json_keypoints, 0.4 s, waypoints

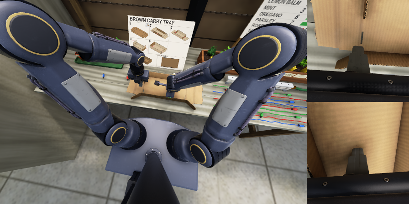R 393 -36 15, 35 0 -94, 94 0 35, 0. L 366 156 83, 0 0 -100, 1 -100 0, 0. Base. Camera 27 11 641, 39 7 -92, 18 -98 0
{"right": {"points": [351.2, -35.8, 127.1, 384.0, -35.8, 11.3, 402.7, -35.8, 18.3]}, "left": {"points": [365.7, 156.2, 203.1, 366.2, 146.0, 83.2, 366.1, 166.0, 83.1]}, "base": [0.0, 0.0, 0.000]}

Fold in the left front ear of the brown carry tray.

{"right": {"points": [353.1, -35.7, 116.5, 384.8, -35.5, 0.3, 403.6, -35.5, 7.2]}, "left": {"points": [287.8, 164.2, 186.3, 287.6, 153.8, 66.3, 287.5, 174.2, 66.3]}, "base": [-0.1, 0.0, 0.000]}
